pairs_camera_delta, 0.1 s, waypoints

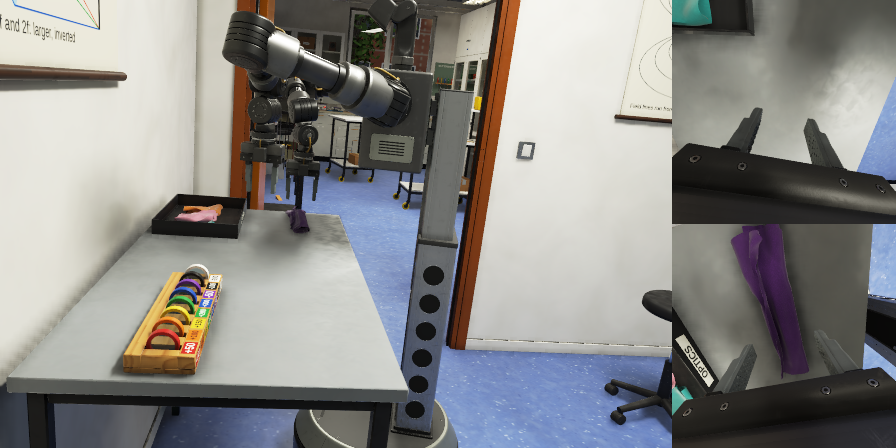R -119 -94 1823, -8 97 24, 99 6 11, 77. L -204 -98 1464, -8 97 25, 99 11 -9, 56. Base. Camera 464, 9 -97 -25

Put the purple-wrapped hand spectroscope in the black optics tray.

R: position x=+0 y=+0 z=+1 rotation rx=+0.0 ry=+0.0 rz=+0.1 | L: position x=+0 y=+0 z=+1 rotation rx=+0.0 ry=+0.1 rz=+0.5 | base forward=+0 left=+0 turn_left=+0.0
